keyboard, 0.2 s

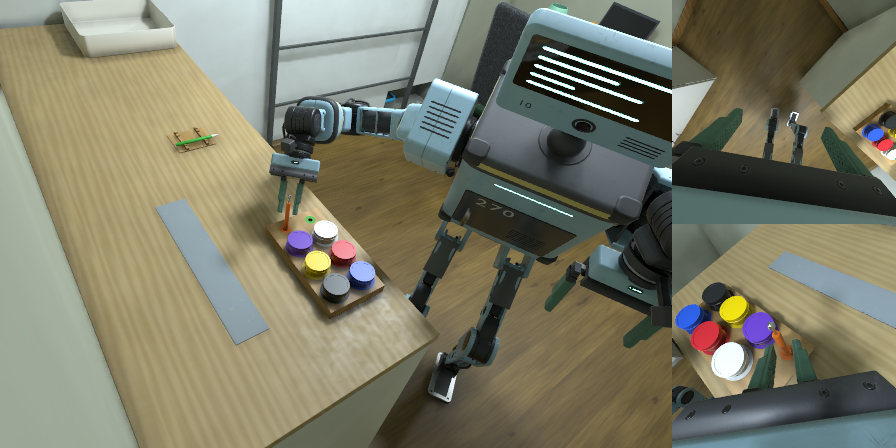R 1 712 755, -6 70 -71, -100 0 8, 24. L 477 510 372, 0 100 0, -90 0 44, 110. Base. Camera 791, 11 70 71, 99 -16 0

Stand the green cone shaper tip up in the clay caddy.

R> a11 r16 w28 i1 e2
